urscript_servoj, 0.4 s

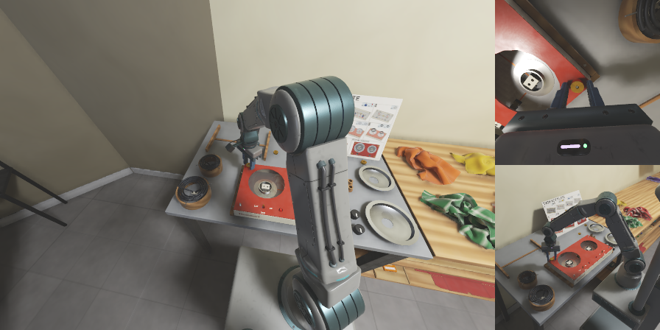R joints -35 27 -7 103 4 50 -113, 493 242 78, 0 0 -100, 65 76 0, 35. Torso joints 424. Base. Camera 1 163 634, 65 11 -75, 17 -99 0
servoj([-0.6039, 0.4676, -0.1200, 1.8029, 0.0665, 0.8791, -1.9762])
rq_move(174)
set_torso([0.424])
set_base([0.000, 0.000, 0.0000])

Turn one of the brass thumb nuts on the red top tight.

servoj([-0.4938, 0.4642, 0.0200, 1.8019, -0.0085, 0.8791, -2.5805])
rq_move(255)
set_base([0.000, 0.000, -0.0001])
